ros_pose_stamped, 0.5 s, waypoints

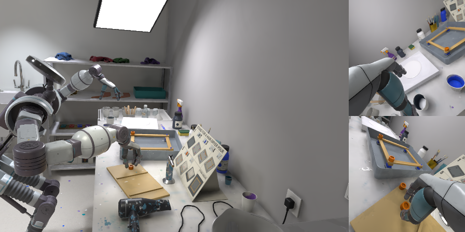R 637 -349 847, 0 0 -100, 83 56 0, 34, tips 22 31 153, 30 85 155, 6 85 155. L 564 463 1046, 0 1 -100, -99 17 0, 119, tips 21 14 152, 30 -130 154, 6 -130 154. Base. Camera 422 -1787 1560, 29 92 -27, 96 -28 8
right_pose: {position: {x: 0.6366, y: -0.3493, z: 0.8466}, orientation: {x: -0.469, y: -0.883, z: 0.001, w: 0.001}}
right_gripper: {position: 0.0338}
right_thumb: {thumb_x: 0.0217, thumb_y: 0.0311, thumb_z: 0.1535}
right_index: {index_x: 0.0296, index_y: 0.0853, index_z: 0.1548}
right_middle: {middle_x: 0.0057, middle_y: 0.0853, middle_z: 0.1547}
left_pose: {position: {x: 0.5638, y: 0.4635, z: 1.0464}, orientation: {x: -0.645, y: 0.764, z: 0.001, w: 0.003}}
left_gripper: {position: 0.1190}
left_thumb: {thumb_x: 0.0214, thumb_y: 0.0135, thumb_z: 0.1519}
left_index: {index_x: 0.0299, index_y: -0.1296, index_z: 0.1536}
left_middle: {middle_x: 0.0058, middle_y: -0.1301, middle_z: 0.1545}
base: {forward: 0.0000, left: 0.0000, turn_left: 0.000}

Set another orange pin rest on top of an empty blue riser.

right_pose: {position: {x: 0.6368, y: -0.3493, z: 0.8371}, orientation: {x: -0.469, y: -0.883, z: 0.001, w: 0.001}}
right_gripper: {position: 0.0256}
right_thumb: {thumb_x: 0.0217, thumb_y: 0.0371, thumb_z: 0.1535}
right_index: {index_x: 0.0296, index_y: 0.0793, index_z: 0.1548}
right_middle: {middle_x: 0.0057, middle_y: 0.0803, middle_z: 0.1547}
left_pose: {position: {x: 0.5637, y: 0.4634, z: 1.0465}, orientation: {x: -0.645, y: 0.764, z: 0.001, w: 0.003}}
base: {forward: 0.0000, left: 0.0004, turn_left: 0.000}
